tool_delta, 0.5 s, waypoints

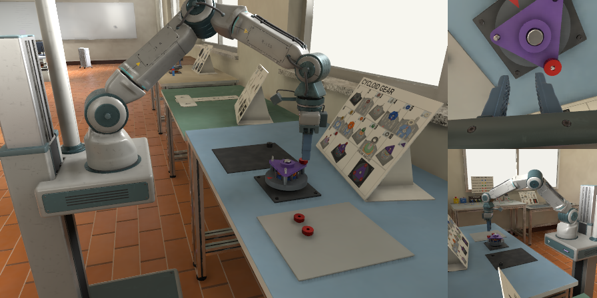R 219 322 806, 1 100 0, 20 0 98, 32. Base. Camera 441, 0 36 93, 100 1 0

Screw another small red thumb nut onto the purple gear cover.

R495373518500501387501 B500500500
